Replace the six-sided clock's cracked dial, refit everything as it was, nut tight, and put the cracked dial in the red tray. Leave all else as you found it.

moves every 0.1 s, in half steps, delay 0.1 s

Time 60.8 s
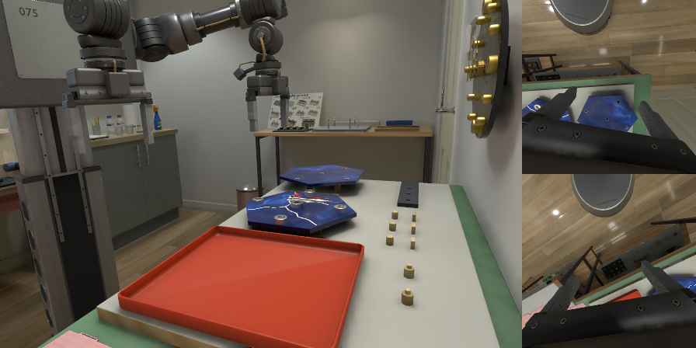C513 R436516396500600500568500573110e396400378 L505517466500600500568500573110e510428523

hold
R500494500 L500494500
R500480500e500480500 L500480500e500482500
R500462500e500462500 L500462500e500462500
R498450501e500452500 L497450499e500450500
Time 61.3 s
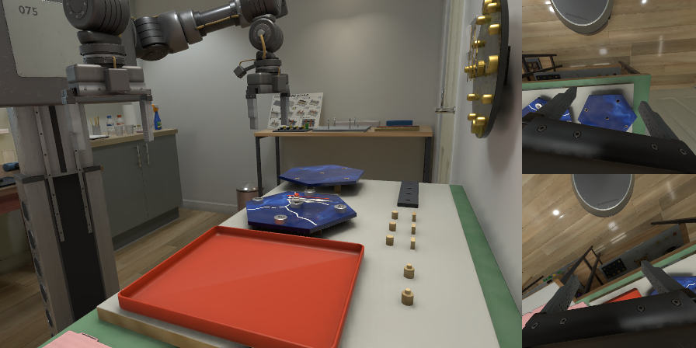C513 R436513396500600500568500573110e396398378 L505514466500600500568500573110e510427523

R498452501e500454500 L498452501e500454500
R498460501e502458499 L498460501e502458499
R500476500e504474499 L500476500e502472499
hold
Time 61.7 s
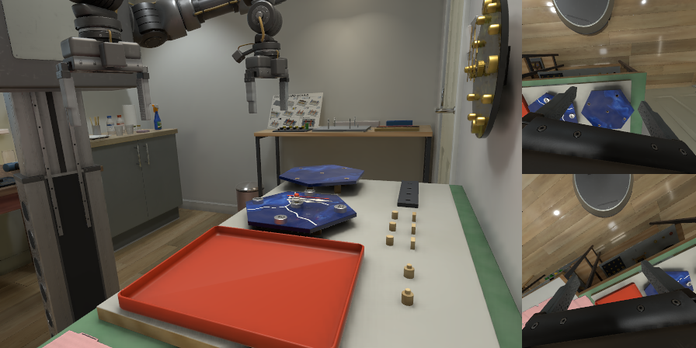C513 R436504396500600500568500573110e396389378 L505505466500600500568500573110e510417523

hold
hold
hold
hold
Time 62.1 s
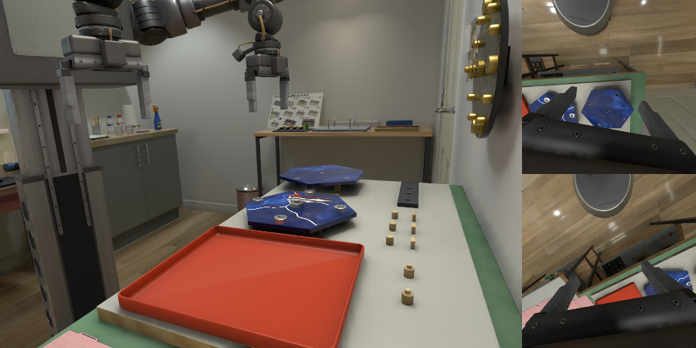C513 R436504396500600500568500573110e396388377 L505505466500600500568500573110e510416523

B501500499
B510500492
B525500480
L504502492 B541499468
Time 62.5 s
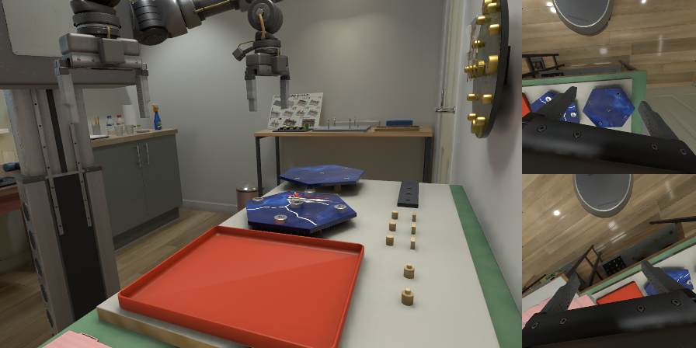C513 R436503394500600500569500572110e396388376 L506505463500600499569500572110e511416521

B550498461
B553498459
R500502494 B549498463
B536499472
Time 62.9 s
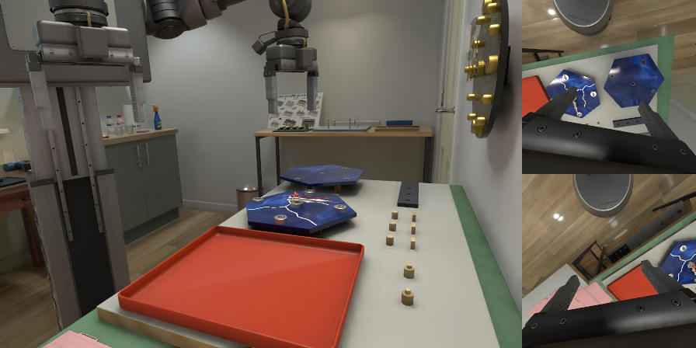C513 R441505369500600501577500564110e398388359 L519506429500600500577500564110e528416490

B521500484
L491492516 B510500500
B512500517
B523501536
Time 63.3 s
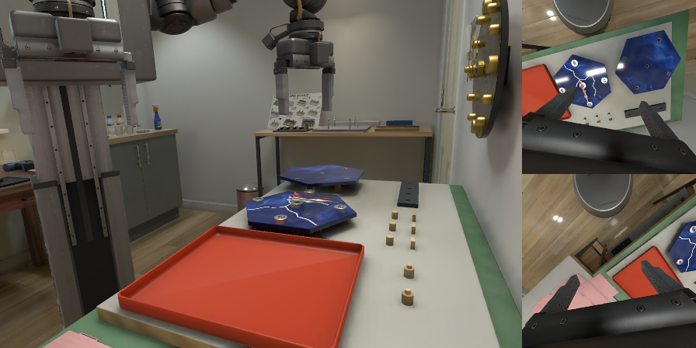C513 R442504360500600501579500561110e399387349 L522505419500600501579500562110e536416474

R508502499 L506504500 B536502552
B544502561
B547502563
L504502501 B544502561
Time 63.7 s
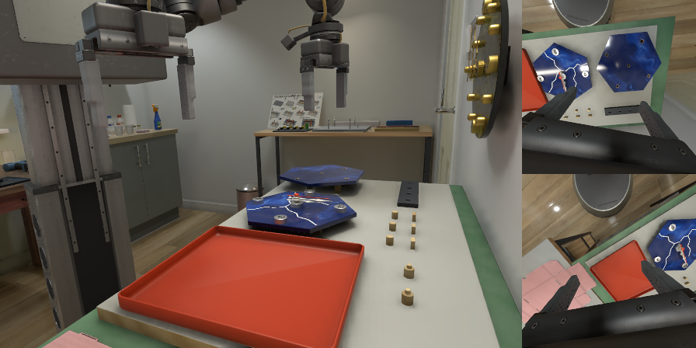C513 R468504360500600500569500572110e423388343 L537505429500600500568500573110e541416485

B537502553
B526501538
L491494503 B512500519
R492498496 L494496494
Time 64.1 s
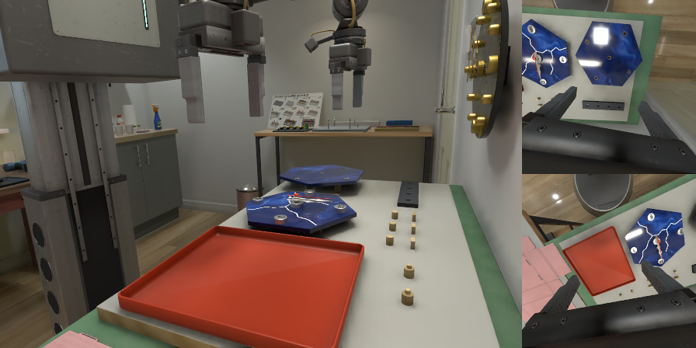C513 R490504363499600500558500581110e451388339 L549505442500600500558500582110e546416498

hold
hold
R500500500
hold
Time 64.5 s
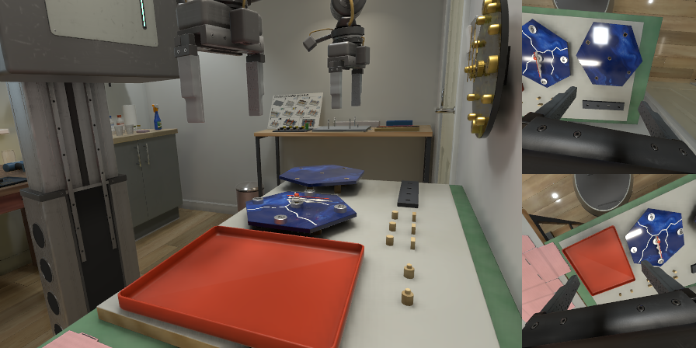C513 R489504362500600500558500581110e453388339 L548505441500600500557500582110e546416498

hold
hold
hold
hold
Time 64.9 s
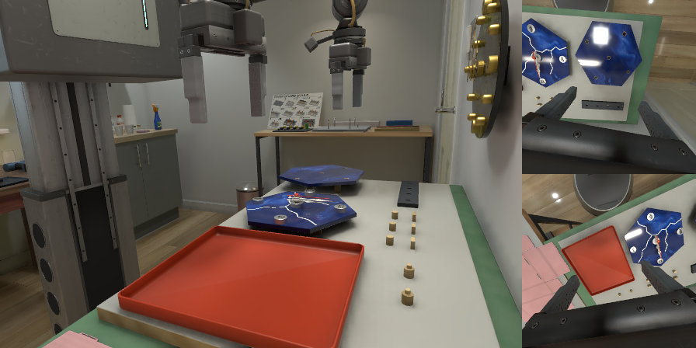C513 R490504362500600500558500581110e453388339 L549505441500600500557500582110e546416498

hold
R503504503504512499496e499514479 L496504495500512500497
R506508504508526497486e498528458 L490506484500528500489
R508514506513548495500e495538444 L479512471500548500500
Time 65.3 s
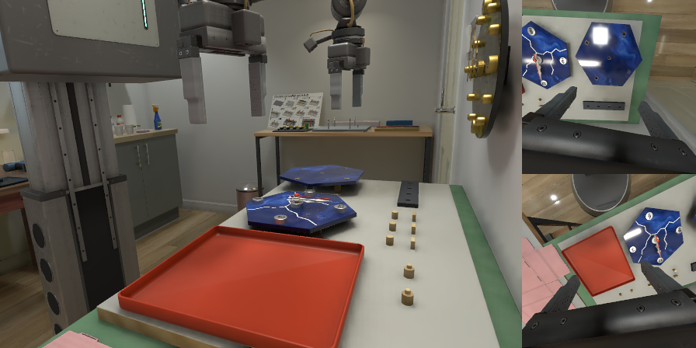C513 R490505363501600502562498578101e453388338 L548506441500600500562500579110e546416498

R509518507520564495490e490546436 L473514461500566500486
R512522511525576498500e489556432 L468518456500578500500
R513522512526580502489 L467518454500582500491
R515522514527582503500 L465520455500584500500
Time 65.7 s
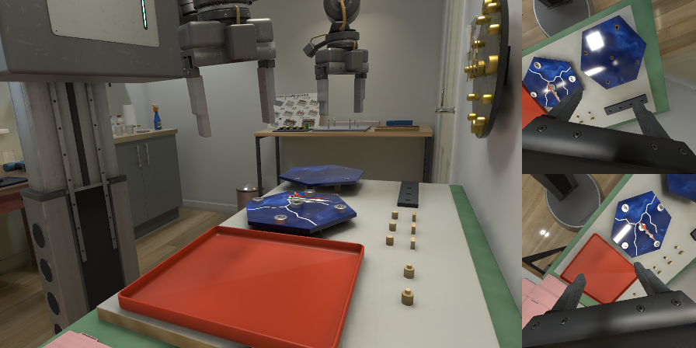C513 R492508365506599514590489543079e451397326 L543509433500600500590500543083e547416491

R515522514529580505489 L467520454500584500491
R513522514530580508500 L465520453500584500500e502504440
R513522512532580512490 L464518451500586500491e500502439
R513520512535578515500 L466518452500586500500e496498440
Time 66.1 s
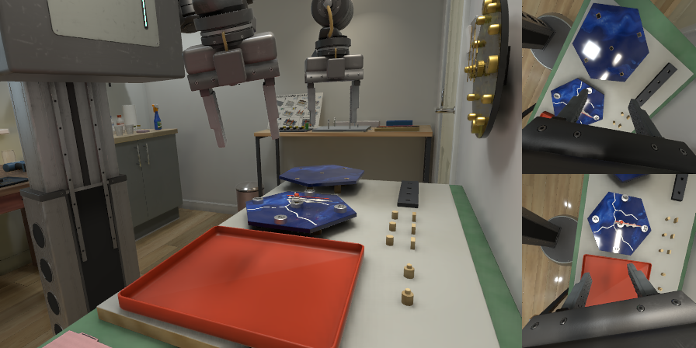C513 R495513367513595528599491486057e448409315 L536513424500600500599500486065e548417479

R515522512536576517489 L467520454500584500492
R515520514537574521500 L467520454500584500500
R515520514538574523490 L465520453498584501491
R513520512539572527500e475566466 L467520454498584501500
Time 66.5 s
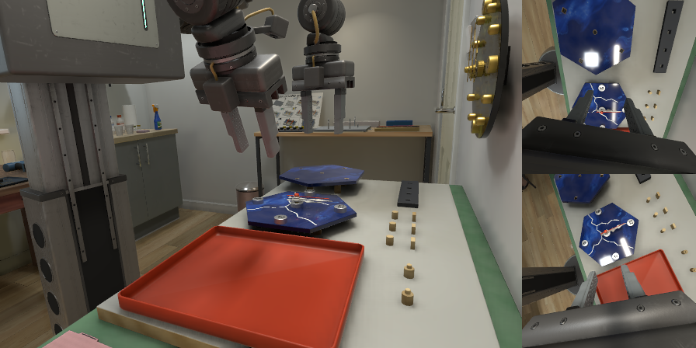C513 R498517370520589542578512438036e444422306 L529517415500600500574500433048e547418466

R513520512540570529489e478562474 L467518454500584500491
R513520512541568532500 L467518454500584500500
R515522512542566534489 L465520455500584500491
R515522514545564537500 L466522452500586500500e481506439
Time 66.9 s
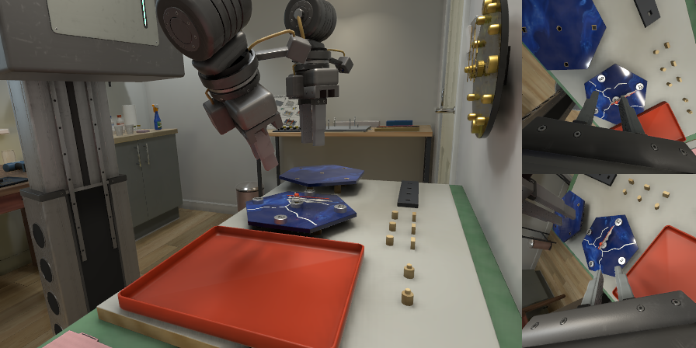C513 R501521372526580555535545418015e439435300 L522521406500600500525500403030e545420454

R516524516545562537489 L467522454500584500493e476502436
R515530518544556540500 L470532457500576500500
R515536520540550537500 L473542465498566501500
R516538522529536528500 L481546477498544501500
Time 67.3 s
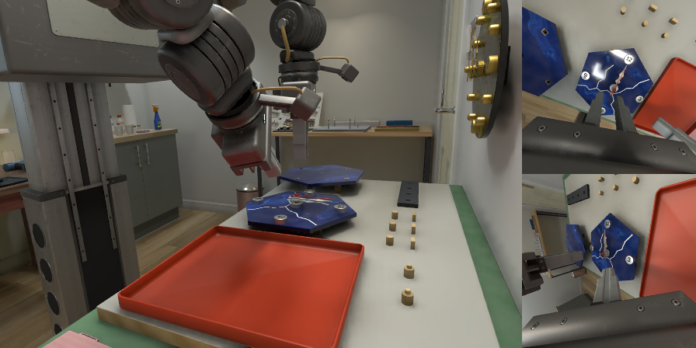C513 R504527375531569566487572431000e435451298 L516526397500600501470501405021e540421442

R513534519516520516500 L492538490500522500500
R507520514506508506500 L499524498
hold
L498500501
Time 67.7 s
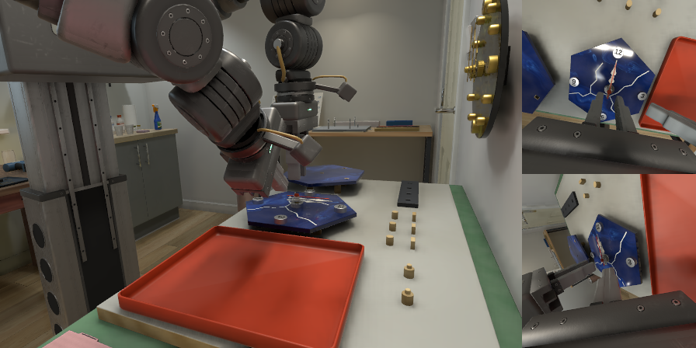C513 R506533378533565569471576442000e434461300 L514533394500600501456501410021e539427437

hold
hold
hold
hold
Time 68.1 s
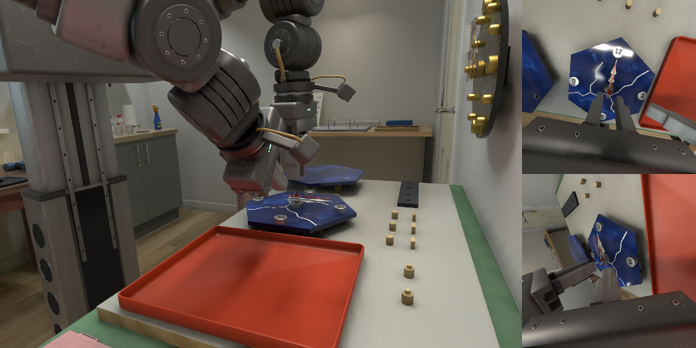C513 R506532378534565569471576442000e434461300 L514533395500600500456500410021e539427437

hold
hold
hold
R499502504498508501500 L500506500
R498506511497518503500 L500512500
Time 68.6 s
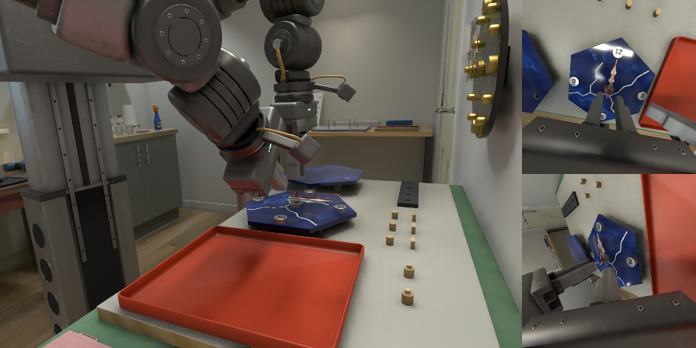C513 R506532378534565568471576442000e434461300 L514533395500600500456500410021e539427437

R494512519493534505500 L498516501
R490516525493546505500e492524503 L498514501
R487516530494556502500 L498514501498500501500
R487516530497560499500 L498514501
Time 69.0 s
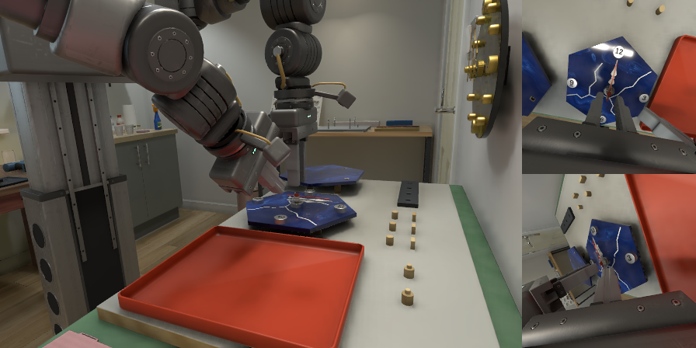C513 R505535382547568555455573448000e433464300 L514536395500600500456500410021e539429437

R488516532501562496500 L498514501
R490516531504562492500 L498514501
R495520529506558487500e484596546 L500512500
R498526526508550487500 L500512500
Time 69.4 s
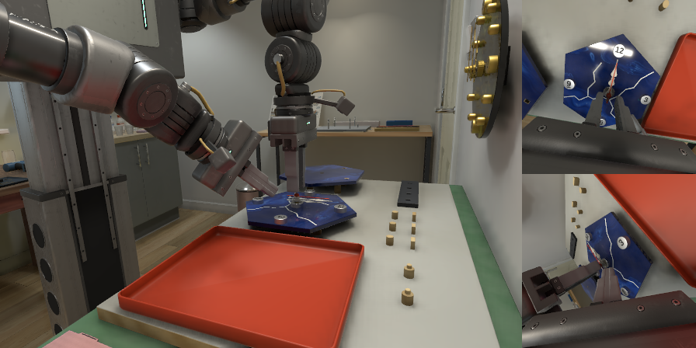C513 R503538389568566532441575471000e431477305 L513539395499600500456500410021e539432437

R506536517504532492500 L500508500
R511540507
R513536500499504498500
R504530501
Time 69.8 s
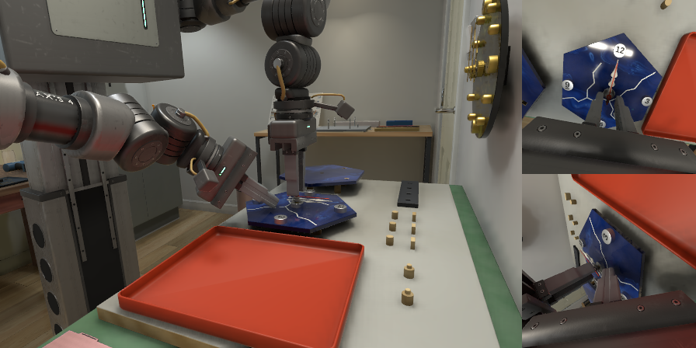C513 R504545392576562520440578485000e429491313 L514540395500600500456500410021e539433436

R502520499
hold
R502522499
L504502501500500500500
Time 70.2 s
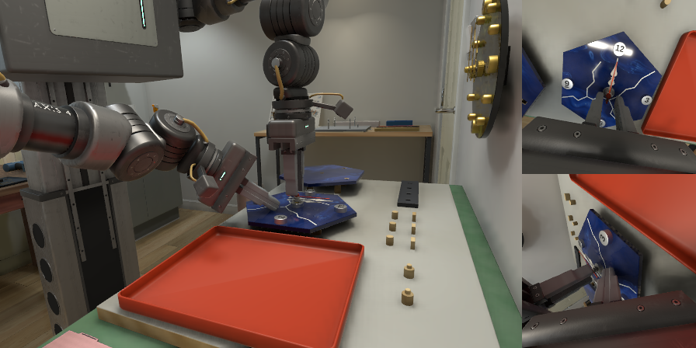C513 R504545392577560520442580486000e428493314 L513540395500600500456500410021e539433436

hold
hold
L504508499
L504514499
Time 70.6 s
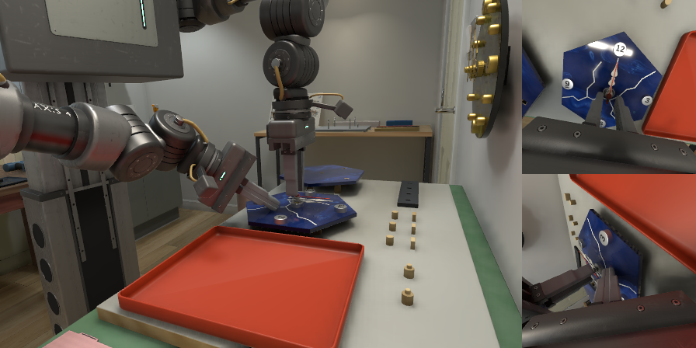C513 R504545392578560520442580486000e428493314 L513540395500600500456500410021e539433436

L503514501
hold
L502502499500498500500
hold
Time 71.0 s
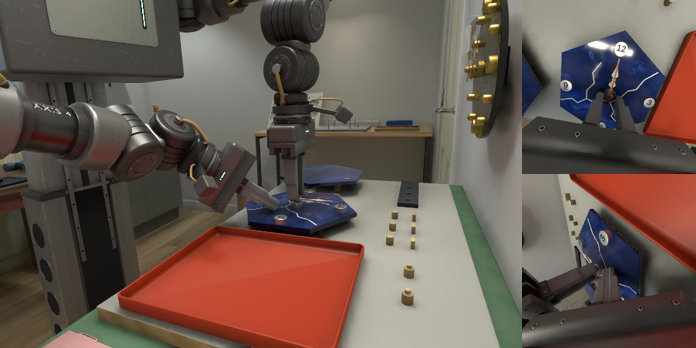C513 R504545392578560520442580486000e428493314 L513542395500600500456500410021e539435436

L504502499500500500479
hold
hold
hold
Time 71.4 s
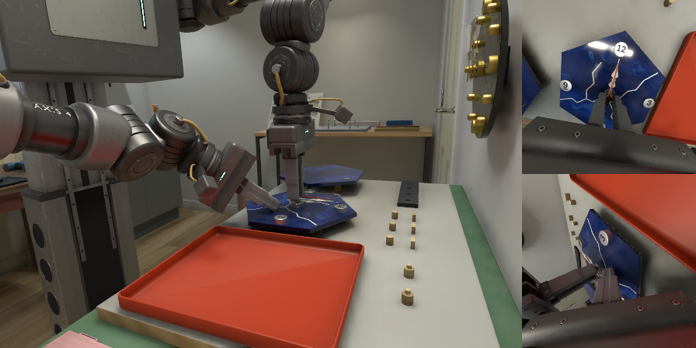C513 R504545392578560520442580486000e428493314 L513542395500600500457500410010e539435436

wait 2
L502500499
L502498499
L504496499
L504494499
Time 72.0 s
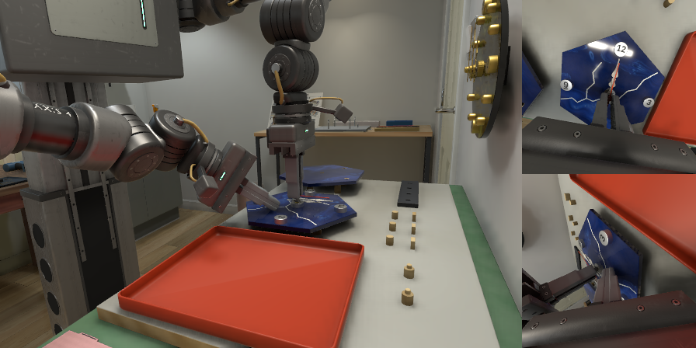C513 R504545392578560520442580486000e428493314 L513542395501600500457500410008e539435436

hold
hold
hold
hold
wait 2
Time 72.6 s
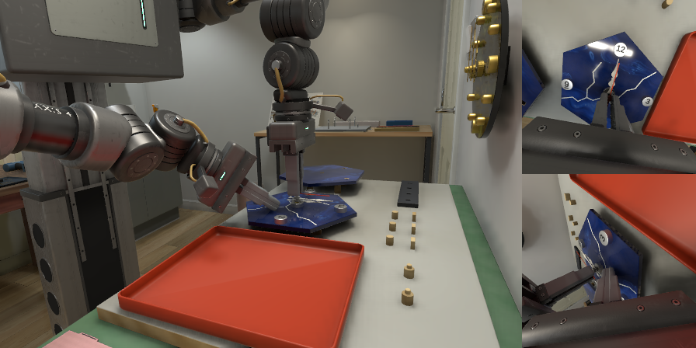C513 R504545392578560520442580486000e428493314 L513541395500600500457500410008e539434436

L506502500
hold
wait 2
L511492500
L524482502
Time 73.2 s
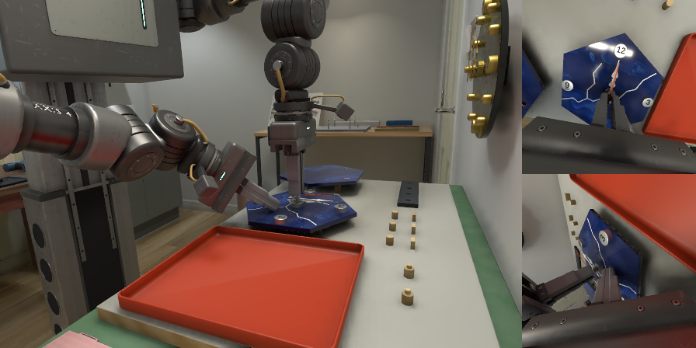C513 R504545392578560520442580486000e428493314 L514541395500600500457500410008e539434436

L555484506
L584494511
L606502514e516490539
L615502515e516494539
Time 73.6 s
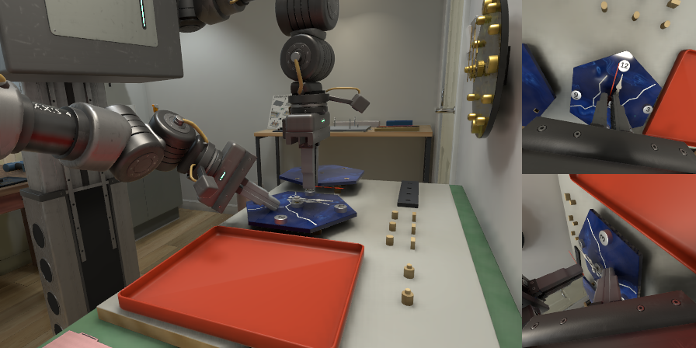C513 R504545392578560520442580486000e428494314 L523538396500600500457500410008e541431441

L617502514e516514539
L613508514
L587534512
L560556507
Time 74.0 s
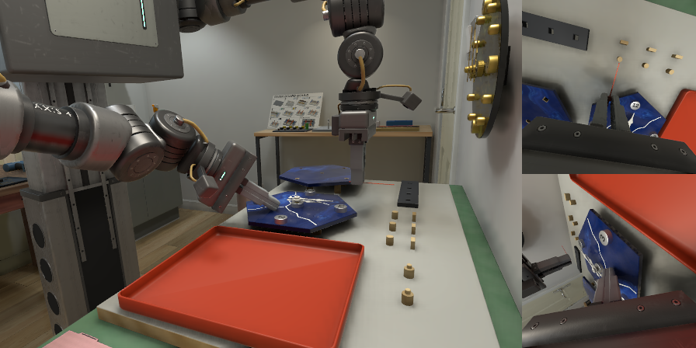C513 R504545392578560520442580486000e428494314 L545538399500600500457500410008e544433449

L529566503e499556492
L513562500e497556497
L502548499e497546499
L502532499
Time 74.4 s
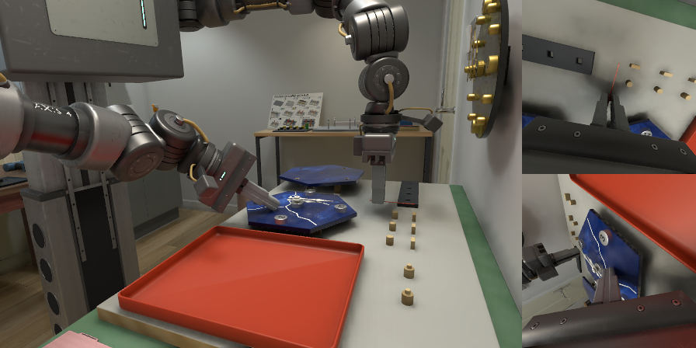C513 R504545392578560520442580486000e428493314 L553549399500600500457500410008e544442448

L502516499
L502506499500500500513
hold
hold
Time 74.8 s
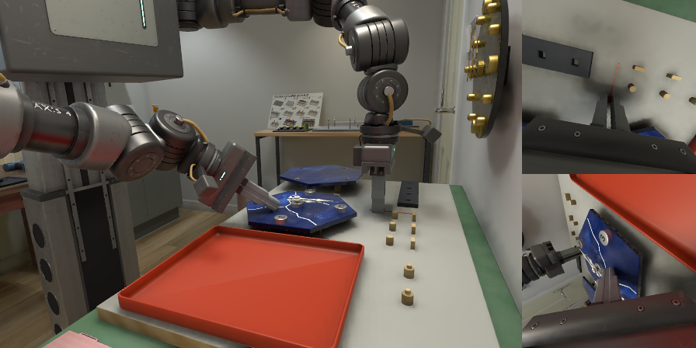C513 R504545392578560520442580486000e428493314 L553553400500600500457500410010e544446448

hold
L505508502
hold
L505512502
L505514502
hold
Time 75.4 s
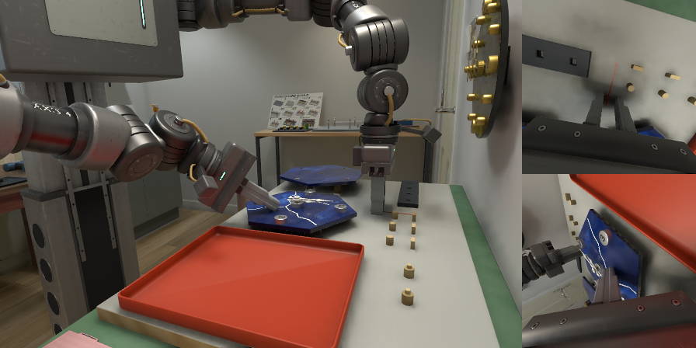C513 R504545392578560520442580486000e428493314 L552553399500600500457500410020e544446447

L505516502
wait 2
L505498502
L505476502
L504442501
L493420498
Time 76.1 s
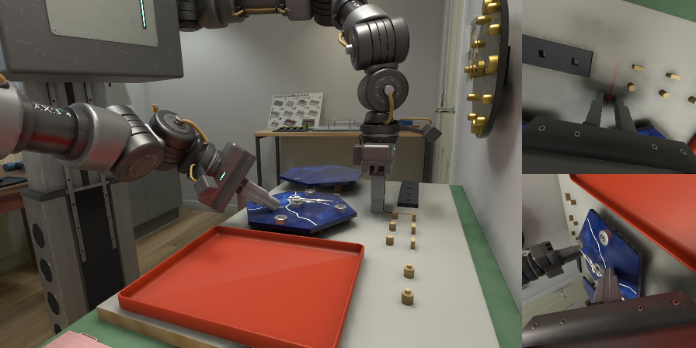C513 R504545392578560520442580486000e428493314 L553551399500600500457500410021e544445448

L459432493
L421460487
L395486484
L388498482e489498470
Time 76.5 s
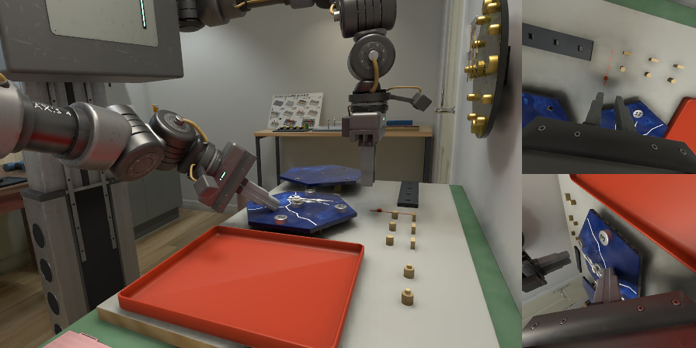C513 R504545392578560520442580486000e428493314 L545538399501600500457500410021e545436450

L386504483e486504460
L392504483501500502503e482508455
L417510487e486510460
L446520491
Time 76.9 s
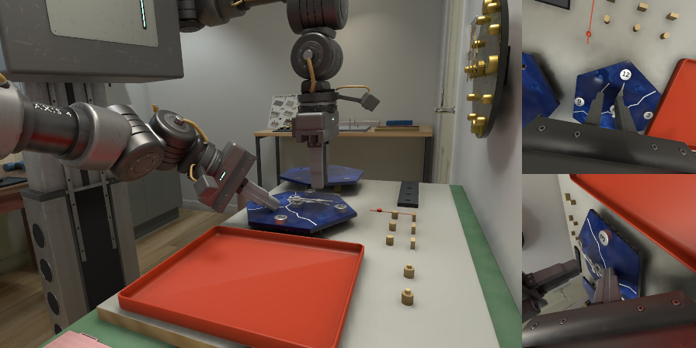C513 R504545392578560520442580486000e428494314 L522538395501600500457500410021e542436443

L475526496
L493526498
L502518499
hold
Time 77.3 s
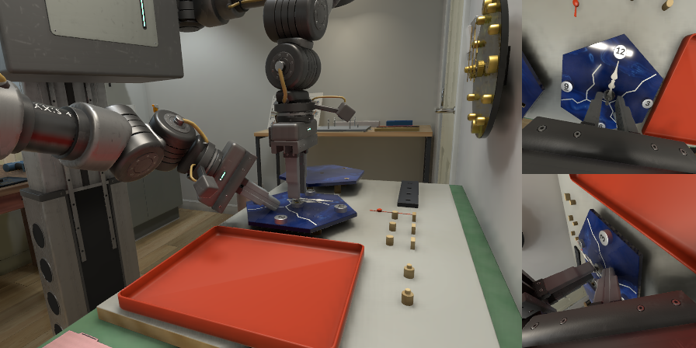C513 R504545392578560520442580486000e428493314 L514542394500600500457500410024e540440439

hold
hold
L504502501
L504504501
hold
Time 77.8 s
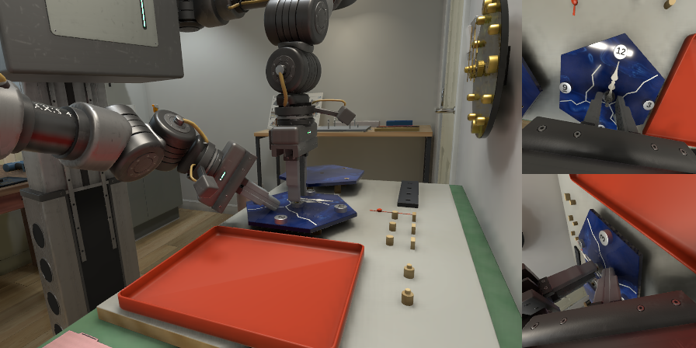C513 R504545392578560520442580486000e428493314 L514542394500600500457500410024e540440439

hold
L502502499500500500476
hold
hold
hold
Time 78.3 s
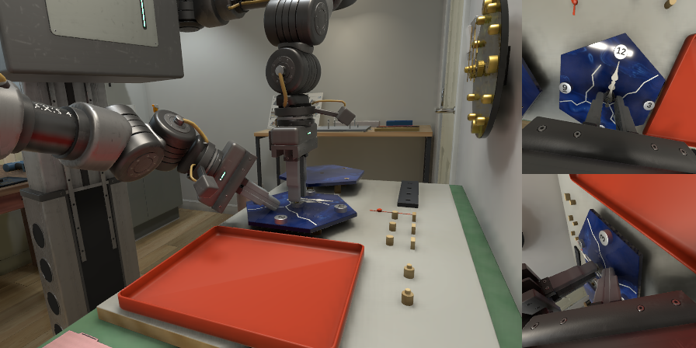C513 R504545392578560520442580486000e428493314 L514543395500600500457500410014e540441439

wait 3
L504498501
L504496501
L503494501
L503496501
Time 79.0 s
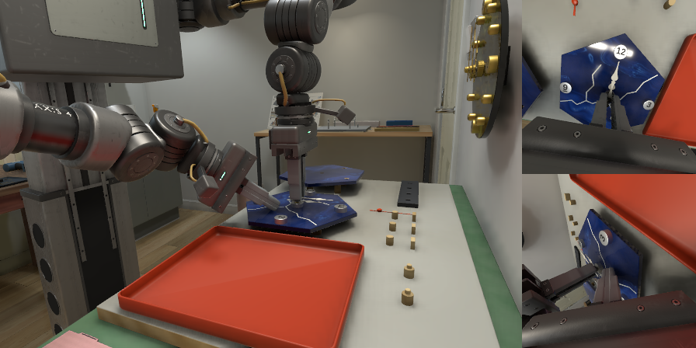C513 R504545392578560520442580486000e428493314 L514542395500600500457500410009e540440439

hold
L504500499
hold
hold
hold
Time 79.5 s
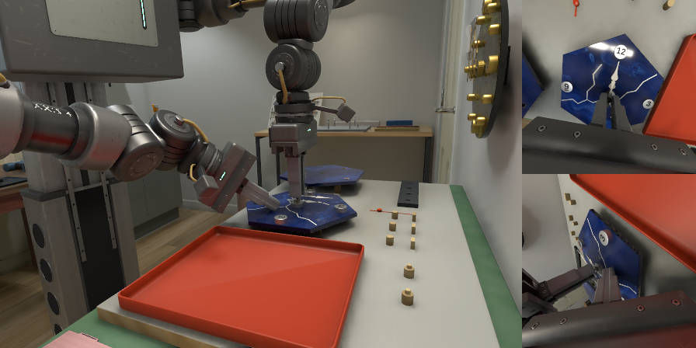C513 R504545392578560520442580486000e428493314 L514541395500600500457500410009e540440439

L506488498
L512476498
L539478491
L567490485
L592500478
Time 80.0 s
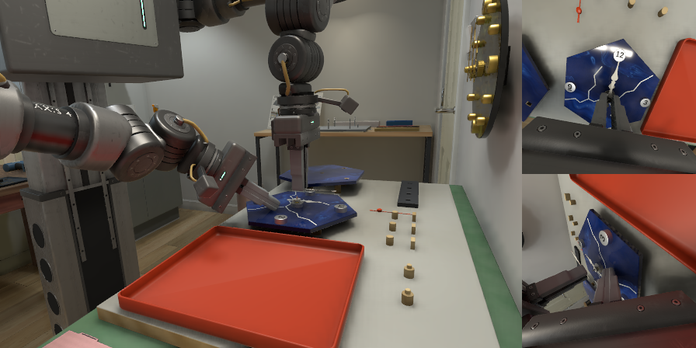C513 R504545392578560520442580486000e428493314 L517538394500600500457500410009e541437440

L604502476
L608506475
L602512477
L575536484e493522479
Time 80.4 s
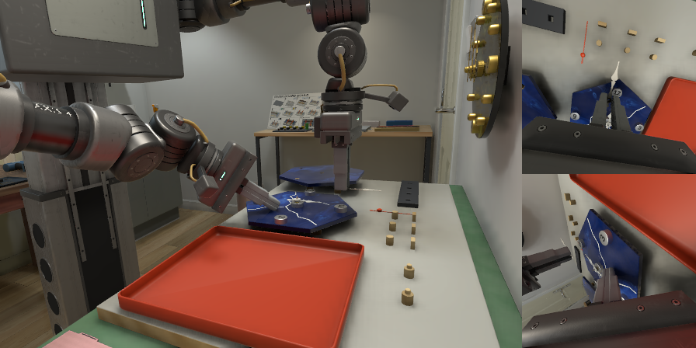C513 R504545392578560520442580486000e428493314 L536538389500600500457500410009e541437441

L547556490e490536478
L521566495e489542481
L508556497
L502542499
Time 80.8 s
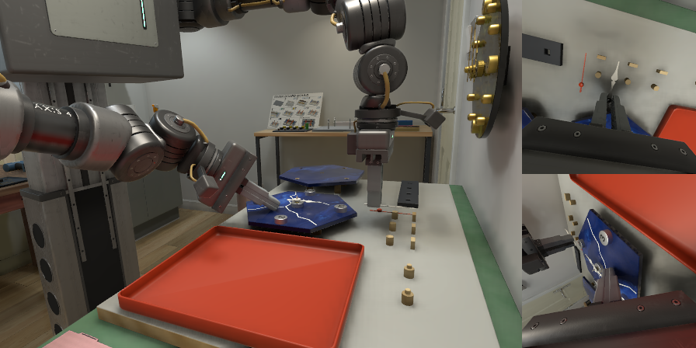C513 R504545392578560520442580486000e428494314 L546546387500600500457500410009e539443437

L502530499
hold
L502508499500500500514
hold
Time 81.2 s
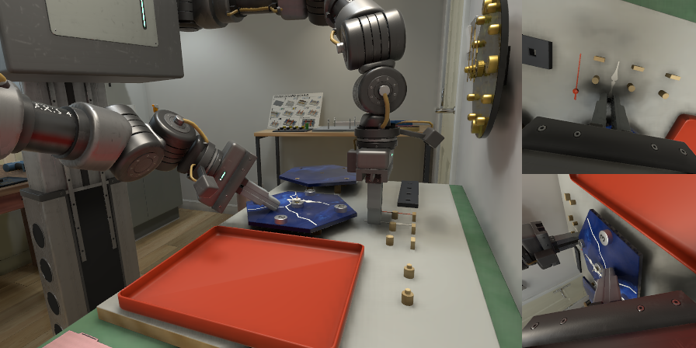C513 R504545392578560520442580486000e428493314 L546553387500600500457500410009e538447436

hold
hold
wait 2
L504486499
L502468499
